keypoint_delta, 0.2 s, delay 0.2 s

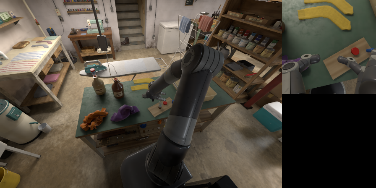R 98 751 662, 0 88 47, 100 0 0, 50, tips 0 -38 160, 30 125 157, 0 35 162, -30 125 157. Camera 899, 0 73 68, 100 0 0

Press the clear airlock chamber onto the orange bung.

R573531466507500506515500491t500500501i500499500m500500500
